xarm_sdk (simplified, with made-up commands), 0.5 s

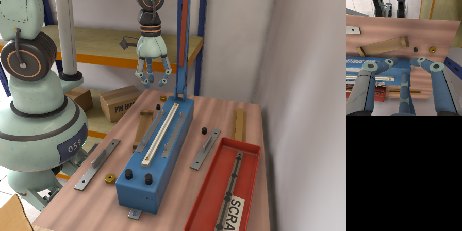R 276 151 133, 0 -1 -100, 40 92 -1, 33, tips 0 -25 147, 21 12 146, -21 12 146. Base. Camera 570 -490 453, -28 79 -54, 94 33 1
arm.set_servo_cartesian([276.4, 151.4, 133.0, -179.6, 0.4, 156.3])
arm.set_gripper_position(199)
arm.move_thumb(0.0, -24.8, 146.6)
arm.move_index(20.9, 12.3, 146.2)
arm.move_middle(-21.4, 12.4, 146.2)
base.move(0.0, 0.0, 0.0)

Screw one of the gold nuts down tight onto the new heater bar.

arm.set_servo_cartesian([269.0, 222.0, 132.3, -180.0, 0.0, 177.7])
arm.set_gripper_position(198)
arm.move_thumb(0.0, -25.1, 146.2)
arm.move_index(21.2, 12.5, 146.3)
arm.move_middle(-21.7, 12.6, 146.3)
base.move(0.1, 0.0, 0.0)
